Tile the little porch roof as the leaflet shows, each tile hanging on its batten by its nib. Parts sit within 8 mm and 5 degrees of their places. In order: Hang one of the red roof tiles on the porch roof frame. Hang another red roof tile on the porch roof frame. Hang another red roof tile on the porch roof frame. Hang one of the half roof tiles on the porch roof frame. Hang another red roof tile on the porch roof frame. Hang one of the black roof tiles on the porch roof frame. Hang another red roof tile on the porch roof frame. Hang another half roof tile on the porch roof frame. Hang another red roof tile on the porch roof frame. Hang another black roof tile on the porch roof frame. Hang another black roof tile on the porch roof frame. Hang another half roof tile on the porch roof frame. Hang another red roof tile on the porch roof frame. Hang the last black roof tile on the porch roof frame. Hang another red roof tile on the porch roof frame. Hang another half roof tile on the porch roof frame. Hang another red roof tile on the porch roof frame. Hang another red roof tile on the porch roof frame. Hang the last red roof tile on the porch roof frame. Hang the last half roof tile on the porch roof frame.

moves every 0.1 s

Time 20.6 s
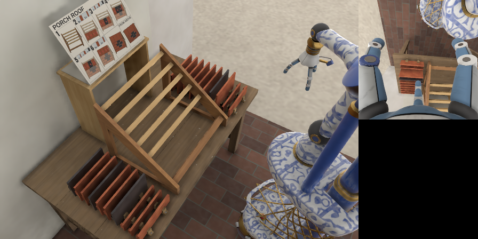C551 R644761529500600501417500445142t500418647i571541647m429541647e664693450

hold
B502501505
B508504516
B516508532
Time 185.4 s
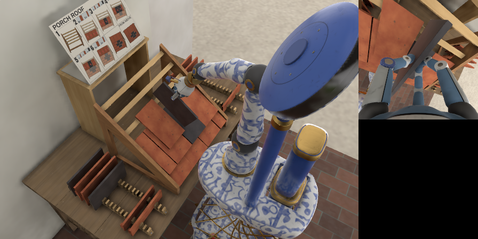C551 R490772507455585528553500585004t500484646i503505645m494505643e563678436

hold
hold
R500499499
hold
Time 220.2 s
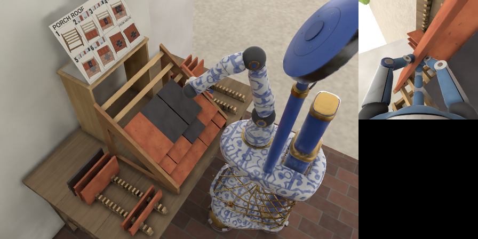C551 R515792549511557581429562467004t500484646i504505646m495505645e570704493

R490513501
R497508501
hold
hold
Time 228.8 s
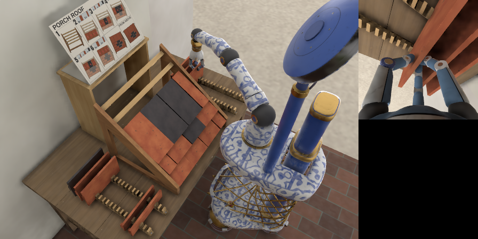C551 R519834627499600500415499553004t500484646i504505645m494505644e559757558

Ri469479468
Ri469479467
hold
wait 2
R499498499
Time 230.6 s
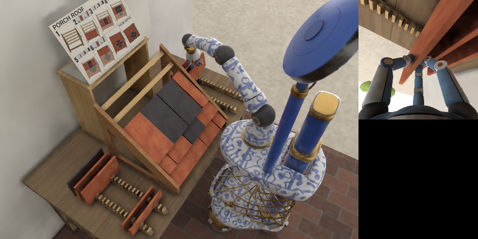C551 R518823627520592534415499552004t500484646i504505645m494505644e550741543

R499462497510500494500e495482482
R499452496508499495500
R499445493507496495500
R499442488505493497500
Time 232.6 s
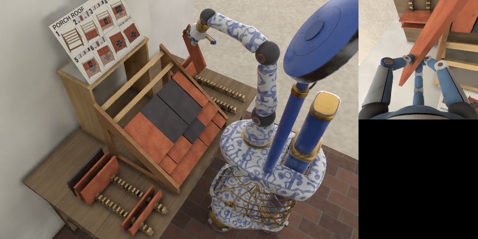C551 R513750585476584548410499456004t500484646i504505645m494505643e585701498

R497494473500481500500
R497495473500481499500
R497496473500481499500
R497499473500480500500
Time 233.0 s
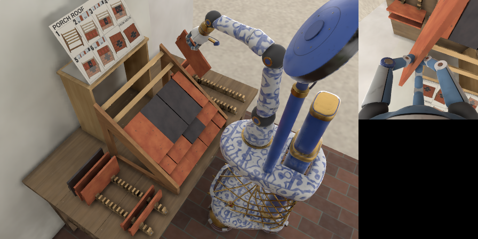C551 R511748573464584540426500433004t500484646i504505645m494505643e591700491

R497503474500481500500
R496512479500484500500
R495520485499487500500
R495521492499492500500
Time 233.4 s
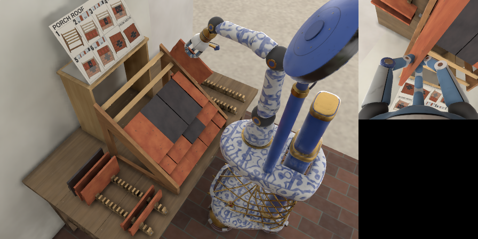C551 R508755564455584529446500416004t500484646i504505645m494505643e594700488

R497516497500496500500
R499508499
hold
hold
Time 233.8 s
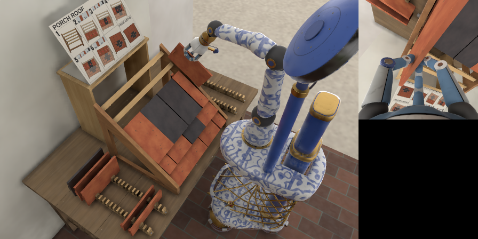C551 R507759564454584528447500415004t500484646i504505645m494505643e593700489

hold
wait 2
R501499500
hold
hold
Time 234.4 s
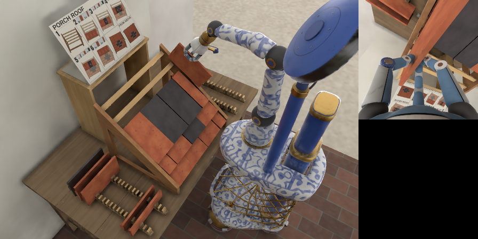C551 R508759564454584528447500415004t500484646i504505645m494505643e593700489

hold
R496506502501500500500
R491513505
R491514505501500500500
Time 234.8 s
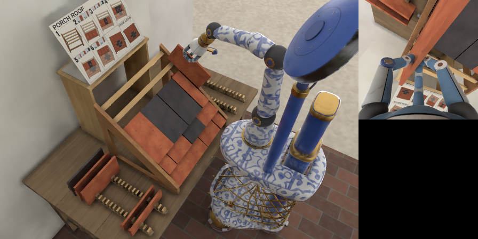C551 R506762565454584529447501415004t500484646i504505645m494505643e592700490

R494509502502500500500
R494504493506504497500
R490502486510508493500
R486501482513510491500
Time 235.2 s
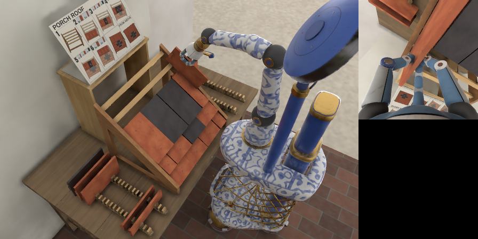C551 R503766563460584538443510418004t500484646i504505645m494505643e590700490

R485502483514510491500m528482473
R485504484514510492500
R484506484514510492500
R482508485514510491500
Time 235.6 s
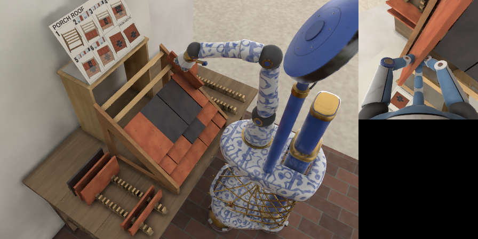C551 R498767557475579556435529430004t500484646i504505645m494505643e585701492

R480510485514510491500
R478514486515510491500
R478517487515510491500
R477520489514510492500
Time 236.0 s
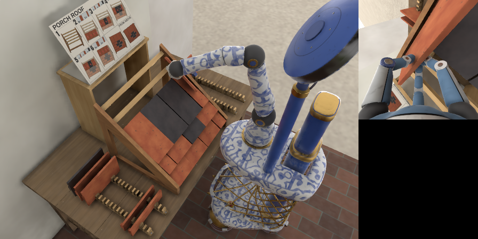C551 R489772550496566575431552450004t500485645i503505645m494505643e568705497

R477522492514510492500t500528482
R478524495514510491500m529481472
R479526497514510491500
R481528500514509491500t500527483
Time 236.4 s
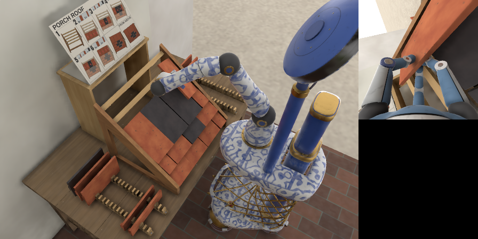C551 R481780548513552584432567469004t500486644i503506645m494506644e545718498

R485527501513508492500
R495520499508505495500
R503511497
R507504497
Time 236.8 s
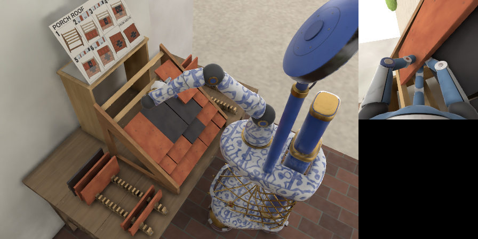C551 R478790547527537589437576488005t500486644i504507646m494507644e532729497

R504503498
R502501499
hold
hold
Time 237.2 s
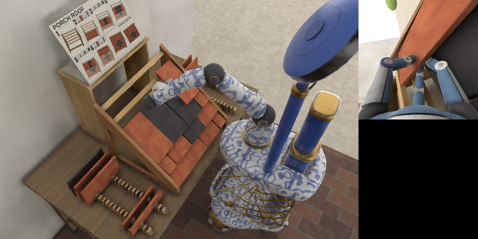C551 R479790547526537589437576487005t500486644i504507646m494507645e533728497

R500500500499501501500t500523486i472480471m526481475
R500498500t500508495i490490488m509491490
Rt500490501i513504499m488503500
R500499500499500501500t500483503i522509501m480508502
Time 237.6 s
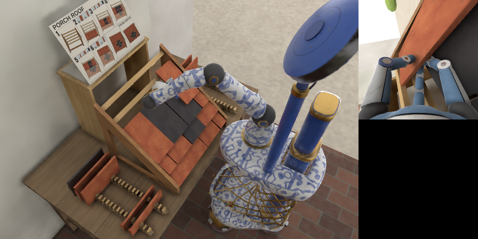C551 R479790547527537589436576487013t500482644i508508644m490509643e533729497

R500499499t500482504i524509502m479508504
R500500498t500490502i523509502m485506502
R500501495t500498500i519509501m494502501
R501503490i515508501m495502501e500501500
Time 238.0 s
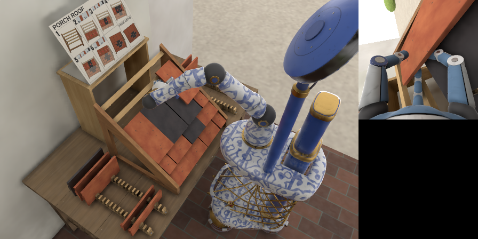C551 R479790545527538588436575487046t500468647i528513645m474515646e533728496

R504506483i511508501
R506509479t500501500m500501500
R507510477i505506501
R506508480i503505501m502499499
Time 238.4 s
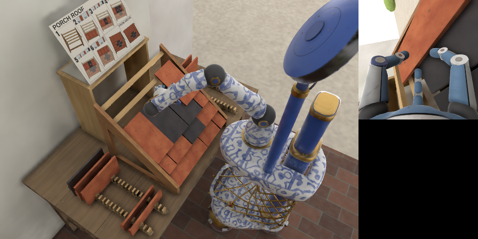C551 R481793538526538589436575487051t500469646i534516646m472516647e533728494

R501501491i500504501
R495495504i498503501
R495494513i496502501
R499497515i495501501
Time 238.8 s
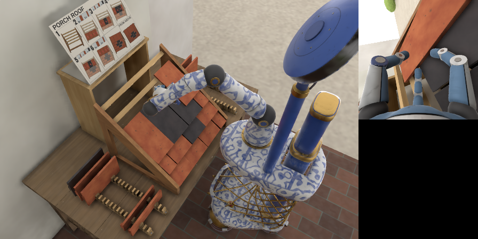C551 R480792538527538588436575487050t500470646i533518647m473515646e533728494

R502498512i495501501
R503500508i495501501m500500501
Ri495501500
Ri495500500
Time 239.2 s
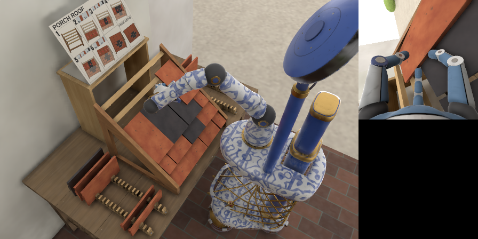C551 R481791541527538588436575487046t500470646i528516647m474516647e534727495

Rm499499500
Ri497500499
R500499501t500501500i496499499m501499500
R502492496t500504499i493496498m505497499
R505482488t500511496i485490494m514492494
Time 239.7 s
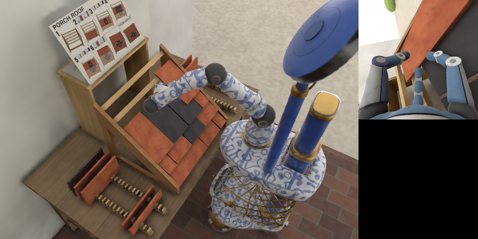C551 R481790541527538588436575487041t500471646i523515646m475515646e535727495

R510471482499502502500t500519492i478485488m523486488
R515463480497505505500t500497502i505502502m496502502
R518470483494508508500t500491504
R518484488493511509500
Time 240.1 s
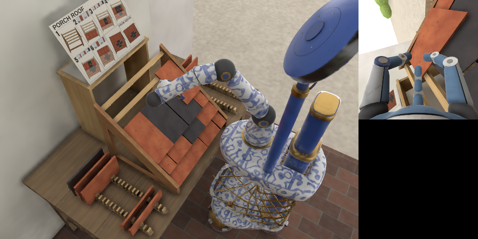C551 R487778533529544585430570487028t500476646i518510645m481511645e543719493

R517495492492512510500
R515498493491513511500m498501500
R514499493491513511500
R512500494491513511500
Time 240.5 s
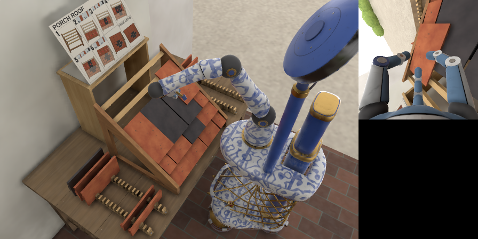C551 R494777529535559573418557493039t500472646i524514647m476514646e548715494

R511500493491512512500
R510499493491512512500
R507499492491512511500
R504500493491512511500
